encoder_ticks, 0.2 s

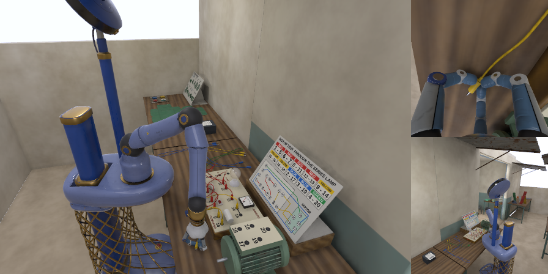R joints 14 54 -26 117 61 24 -93, 370 -235 -2, 0 0 -100, 100 6 0, 6, tips 0 -13 131, 7 7 129, -6 8 129. Torso joints 584. Base. Camera 422 -904 909, -3 88 -48, 100 3 1
2209,2658,1747,3383,2739,2323,993,6,0,-13,131,7,7,129,-6,8,129,584,0,0,2048

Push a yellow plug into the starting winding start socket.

2197,2642,1731,3390,2723,2336,1009,0,0,-3,124,-1,-1,122,2,-2,121,584,0,0,2048
